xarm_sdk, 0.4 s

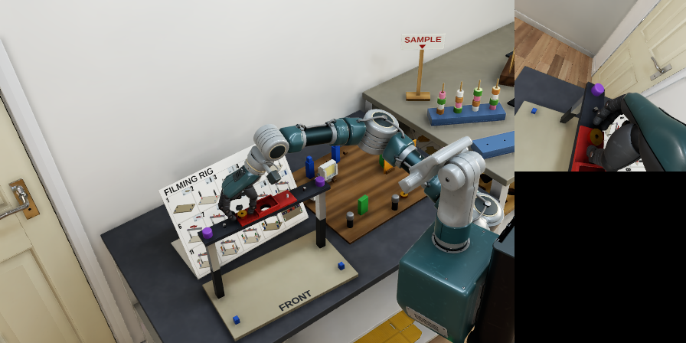R 556 165 1054, 0 -1 -100, 58 82 0, 32, tips 15 23 124, 24 70 126, 6 70 126, -10 40 65, -21 39 58. Base. Camera -286 852 2085, 57 -52 -64, -73 -67 -11
arm.set_servo_cartesian([555.5, 165.3, 1054.1, -179.7, 0.2, 144.7])
arm.set_gripper_position(283)
arm.move_thumb(15.1, 23.4, 124.3)
arm.move_index(23.8, 70.4, 125.6)
arm.move_middle(5.7, 70.2, 125.7)
arm.move_ring(-9.8, 39.8, 65.0)
arm.move_little(-21.4, 38.9, 57.7)
base.move(0.0, 0.0, 0.0)

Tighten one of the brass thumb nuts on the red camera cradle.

arm.set_servo_cartesian([557.6, 165.8, 1054.3, -179.6, 0.1, 193.4])
arm.set_gripper_position(279)
arm.move_thumb(15.7, 23.2, 124.3)
arm.move_index(23.8, 70.4, 125.7)
arm.move_middle(5.7, 70.2, 125.8)
arm.move_ring(-9.5, 39.6, 65.2)
arm.move_little(-21.4, 38.8, 59.7)
